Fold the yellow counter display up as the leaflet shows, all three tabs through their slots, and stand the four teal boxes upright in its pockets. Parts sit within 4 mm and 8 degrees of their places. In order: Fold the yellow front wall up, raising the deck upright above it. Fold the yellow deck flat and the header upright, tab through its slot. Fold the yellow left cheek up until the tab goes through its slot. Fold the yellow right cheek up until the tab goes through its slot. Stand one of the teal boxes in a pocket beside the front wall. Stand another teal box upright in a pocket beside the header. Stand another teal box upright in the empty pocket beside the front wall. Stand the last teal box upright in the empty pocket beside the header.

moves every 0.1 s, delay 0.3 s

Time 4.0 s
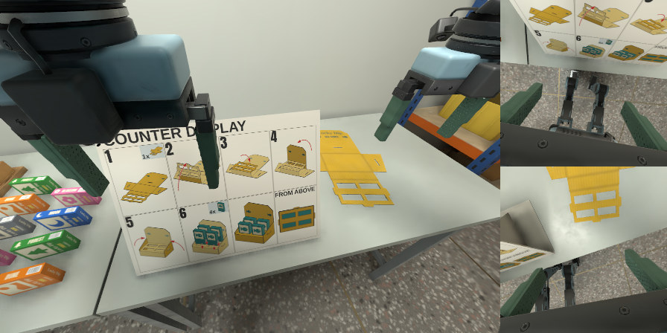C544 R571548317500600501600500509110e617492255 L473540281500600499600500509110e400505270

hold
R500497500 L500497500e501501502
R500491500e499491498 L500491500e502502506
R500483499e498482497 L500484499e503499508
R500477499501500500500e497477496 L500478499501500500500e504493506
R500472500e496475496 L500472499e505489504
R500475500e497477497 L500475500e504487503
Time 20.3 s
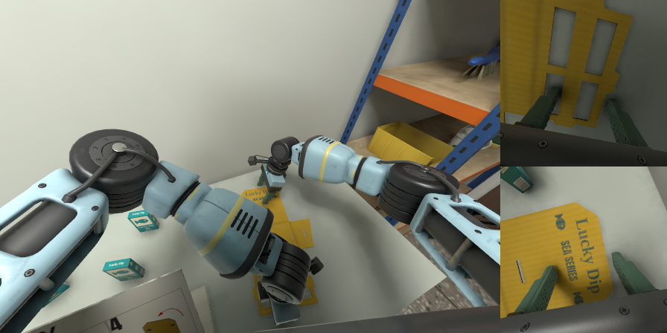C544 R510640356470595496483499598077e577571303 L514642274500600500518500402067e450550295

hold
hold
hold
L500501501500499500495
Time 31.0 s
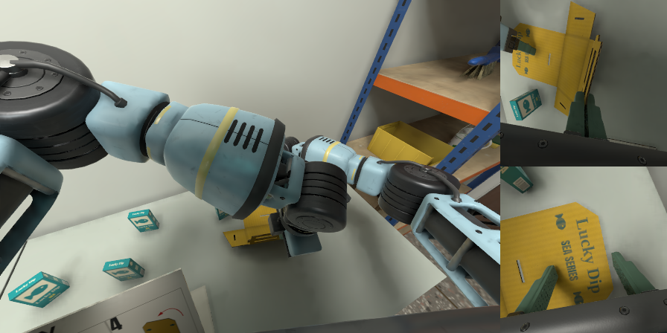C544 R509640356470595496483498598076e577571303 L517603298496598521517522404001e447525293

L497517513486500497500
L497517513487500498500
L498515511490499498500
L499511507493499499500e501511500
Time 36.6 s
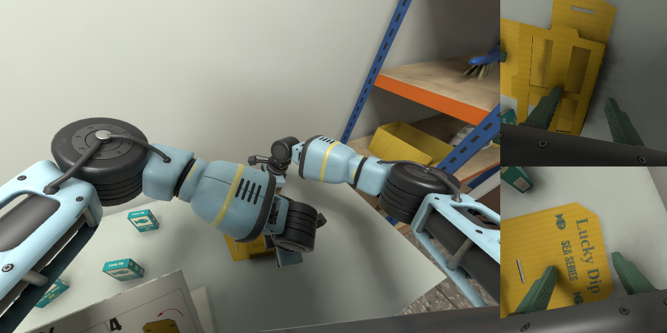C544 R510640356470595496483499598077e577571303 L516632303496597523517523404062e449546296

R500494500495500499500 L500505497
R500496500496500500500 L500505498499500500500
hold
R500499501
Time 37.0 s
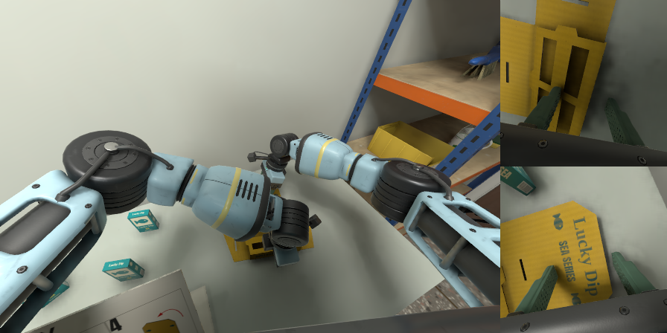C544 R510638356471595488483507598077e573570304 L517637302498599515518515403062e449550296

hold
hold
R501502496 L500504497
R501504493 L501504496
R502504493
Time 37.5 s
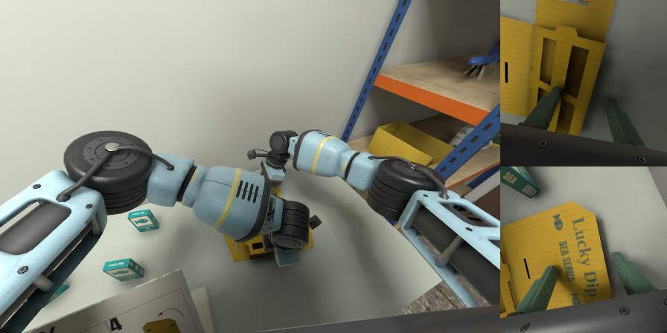C544 R510637356471595485483510598077e571570304 L517637302497599515518516403062e449550296

R501502496 L500503497
R501495497500500499500
R501486497500500498500
R501476494500500497500
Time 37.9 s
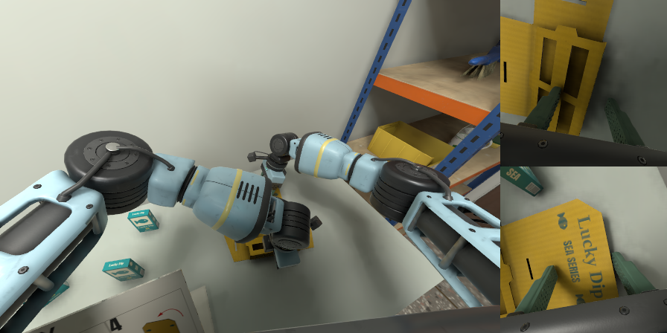C544 R510638354471595485483510598077e574571303 L517637301497599515518516403062e449550296

R501469490500500495496e509480503
R502466487499499493500e507476504
R502466484498498491492e502476504
R503468483496498489500
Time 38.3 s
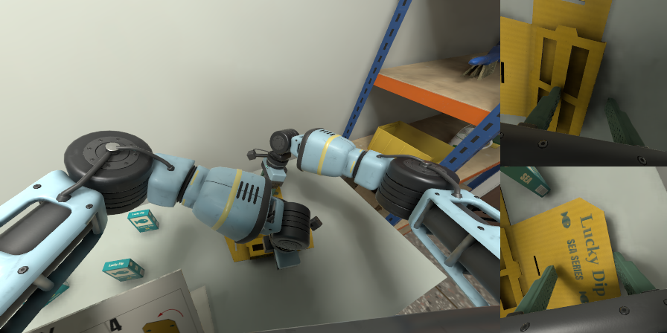C544 R510632352474595485483510598077e576568304 L517637301497599515518515403062e449550296

R503470480493498488480
R504477479492498489500
R504484477492498490461
R504491480493498491500
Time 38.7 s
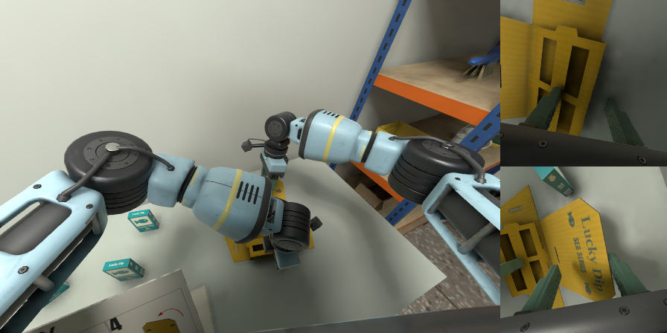C544 R511618346487598483483515597066e577558306 L517638301497599515518515403062e449550296

R502495484495498493500
R501498491497499496500
hold
hold
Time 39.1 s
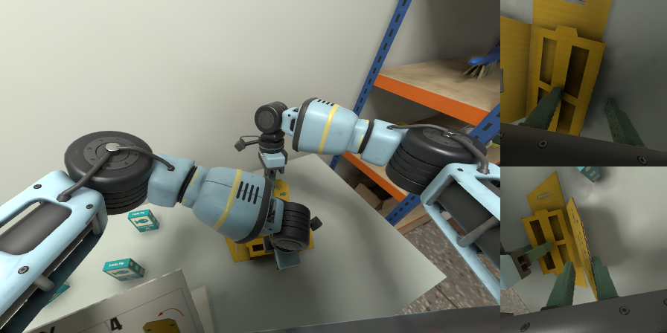C544 R513610337502596472483528595018e574553307 L517638301498599515518515403062e449550296

R500500501500500500487
hold
hold
hold
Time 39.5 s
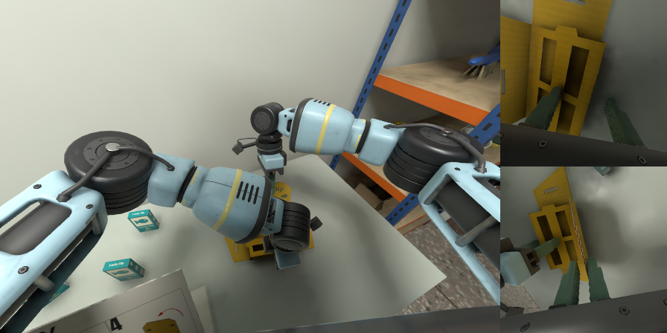C544 R513609334506595470484531594013e573553307 L517638301498599515518515403062e449550296

L500503500500500500500
L500499502506500501500
R500500500 L499494504512500502496
R501501498502500501500 L499490504514500502500
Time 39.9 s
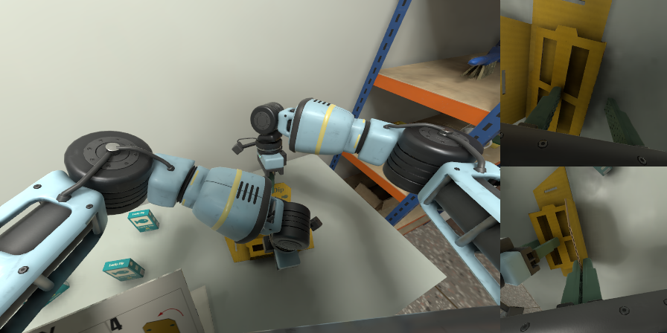C544 R513609334506595470483531594001e573553307 L517638301498599515518515403062e449550296

R501501495504500501500 L499490504513500502496
R501501494505500501500 L500495504508500502500
R501502495505500501500e511496498 L500500504503500501486
R501502497 L499502505
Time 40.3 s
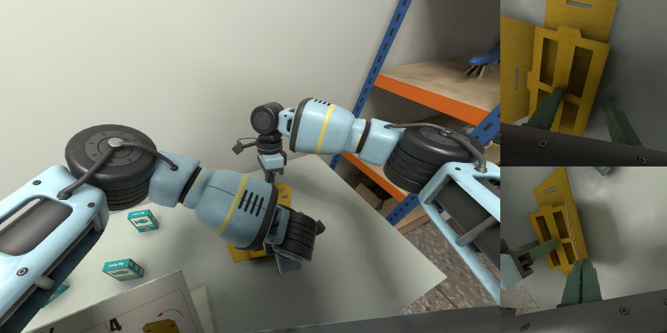C544 R513609334506595471483530594001e574553306 L516635302495596529517529406058e452547295

L499502504
L499502503
hold
hold
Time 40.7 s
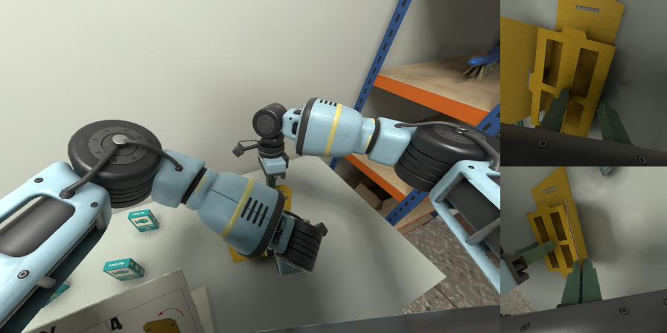C544 R514609332505597477483524596001e578551306 L516634303494593536516536408040e454546295

hold
R501502494504500501500
R502501490507500502500
R502502489508500502500
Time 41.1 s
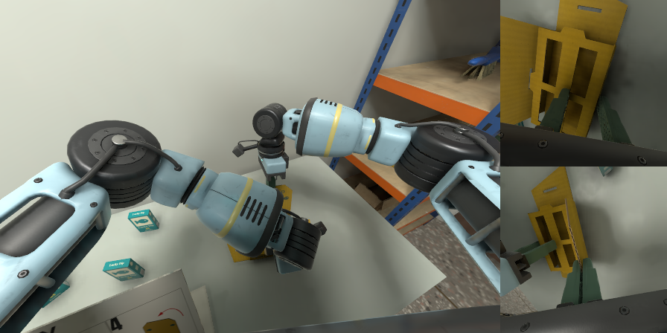C544 R514609332505597476483524596001e578551306 L516634304494593535516536408040e453546295

R502502491507500501500 L500501501
R501503493505500501500
R501503494503500501500
R501503495503500501500 L500502502
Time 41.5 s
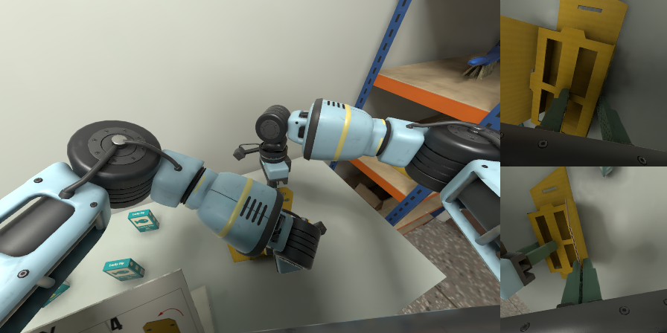C544 R514608329503599485483515597001e582550305 L516635304494593536516536408040e453546295

R501503495503500501500
R501503495503500501500
R501503495503500501500
R501503496502500501500 L499503504
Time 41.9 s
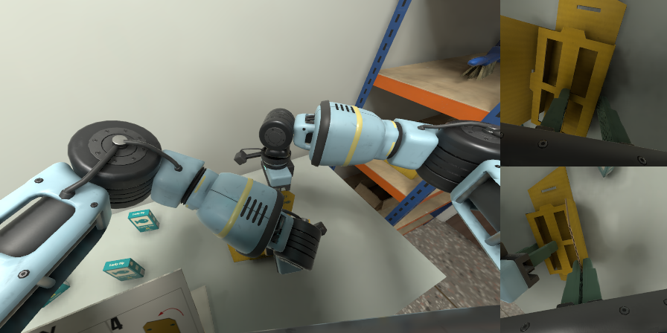C544 R515608327502600492483508598001e586550304 L516635304494593535516536408039e454546295

R501504496502500501500
L499503505
R500504497 L499504505
R500504498500500500500
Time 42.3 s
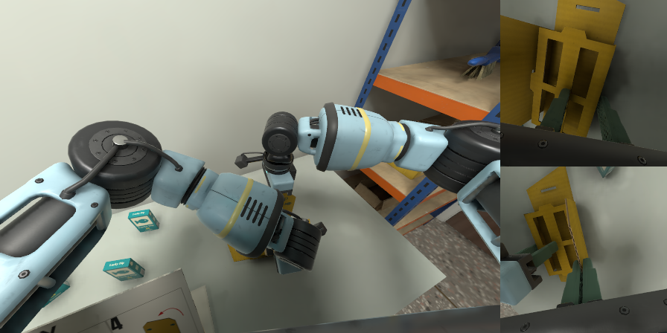C544 R515608325501600498483502599001e588550304 L516635304494593535516536408039e454546295

L499505505
hold
hold
L499505505
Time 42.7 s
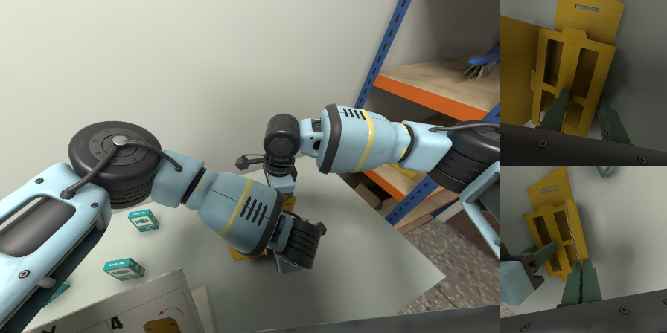C543 R515608325501600501483500599001e589549304 L516635304494593535516536408039e453546295

L499506506500500500505
L498507509
L498508510
L499507508e500501500
L499507507
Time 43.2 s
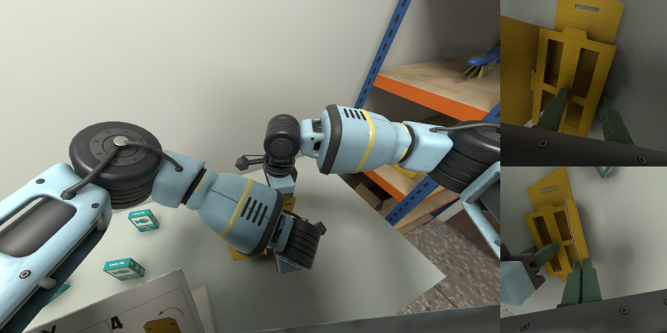C543 R515608325500600501483499599001e589549304 L516635305493593536516537408044e454546295

L499507508
hold
R500505499
hold
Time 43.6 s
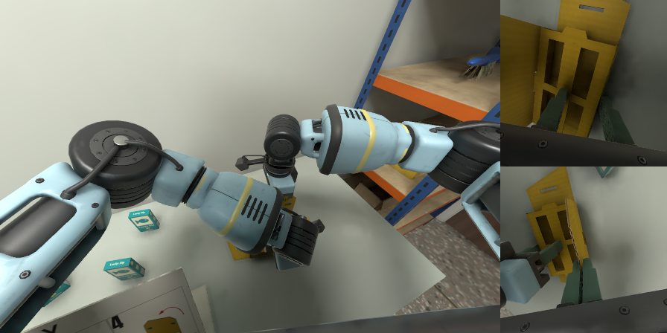C543 R515608325500600501483499599001e589550304 L516635306494593536516537408045e454546296

R500504499 L499506504
R500503499 L500498498
R500501499 L501490491
L497484487499500498500
R501501498498500500500 L490482489499501497497
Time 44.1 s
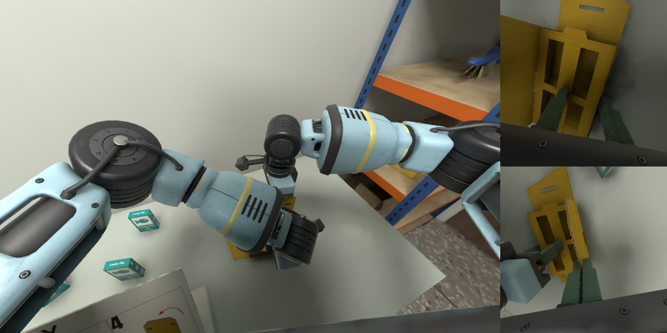C543 R515608325500600502483498599001e589549303 L516635306493593536517537408045e454546295

R503499499498500503500 L478483496498502495500
R506496501498500505500 L468482502497502492491e448483503
R510494502498500508500e522499491 L460481503496503490500e436482499
R513493503498500512500 L457480503496503489490e431484492
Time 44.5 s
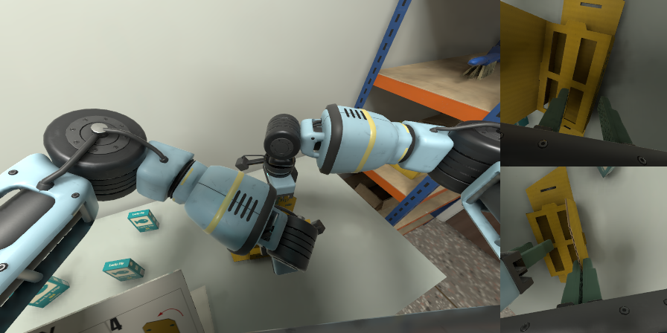C544 R515608324500600500483500599001e589549303 L513629302497594535517535408041e450542296

R518493503497500516500 L456479503496503489500
R523496503496500518500 L457480502496503490491
R525497504497500520500 L458480503497503490500
R525497504497500520500 L460481503497503491494
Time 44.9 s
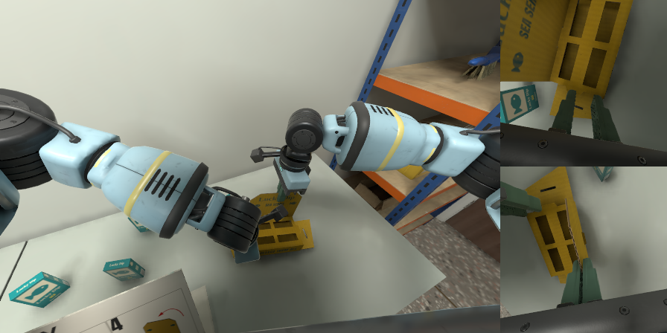C544 R520605325486599497483500598001e598550300 L496620303513595530518528406023e424535295

R525499504496500519500 L468485502497502493500
R525501505496500519500 L478489502498501495495
R525504504497500520500 L490497502498501497500
R525505504497500520500 L499502503498500498500
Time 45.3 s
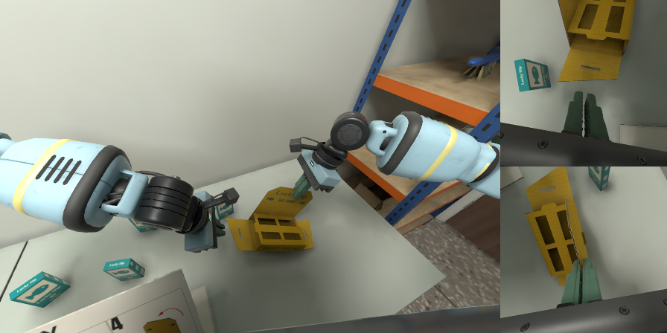C544 R531603327458590492482500598001e615555288 L478612304528593525517521404005e395532284

R524507504496500519500 L503505504498500499500e504500503
R522508504496500518500 L504506504498500499500
R518508503497500515500 L506508505497500498500
R514506503498500512500 L508510506496500498500
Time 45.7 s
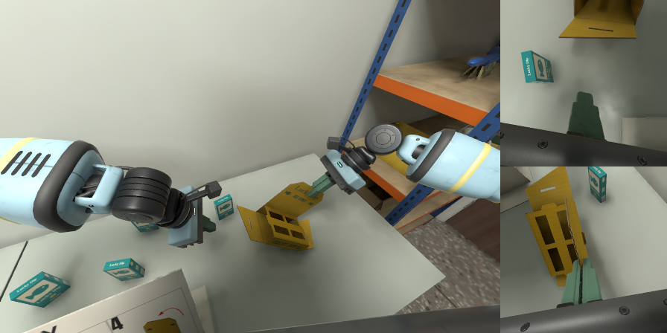C544 R542605329434574488482500598001e626561277 L475611305532592522517517403000e387532278

R508504502499500507500 L509512507495500497500
R502502500 L510514508495500497500
R495498499501500496500e500493503 L510514509496500497500
R488495498502500490500 L510512508496500497500
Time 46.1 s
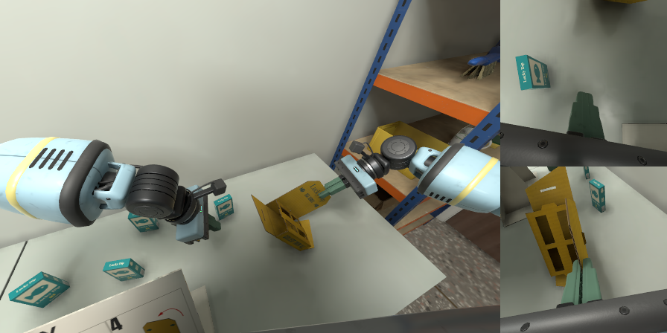C544 R549607330420558485482500598001e629566271 L477614307535592518517512402000e389533280

R482493497503500485500 L509510507496500497500
R478493496503500482500 L507509506496500497500
R476493496503500481500 L505508505497500498500
R476495496503500481500 L504506504498500499500
